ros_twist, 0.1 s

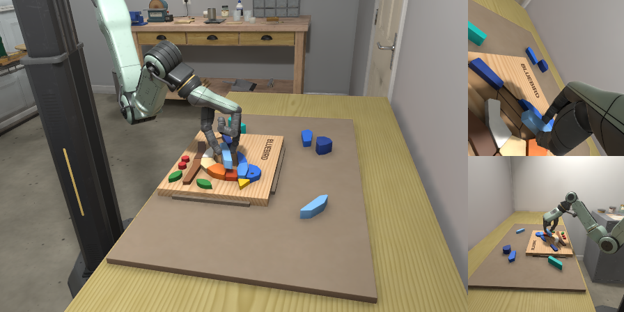R 414 -436 91, 5 -31 -95, 100 7 3, 7, tips 19 37 148, 21 73 150, 8 54 75, -13 51 68. Base. Camera 390 -1269 509, 5 88 -47, 100 -7 -4

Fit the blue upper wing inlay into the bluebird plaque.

twist: {linear: {x: 0.047, y: 0.152, z: 0.001}, angular: {x: 0.01, y: -0.02, z: -0.13}}
gripper: {position: 0.000}
thumb: {thumb_x: 0.000, thumb_y: 0.000, thumb_z: 0.000}
index: {index_x: 0.000, index_y: 0.000, index_z: 0.000}
middle: {middle_x: 0.000, middle_y: 0.000, middle_z: 0.000}
ring: {ring_x: 0.000, ring_y: 0.000, ring_z: 0.000}
cmd_vel: {linear: {x: 0.000, y: 0.000}, angular: {z: 0.00}}
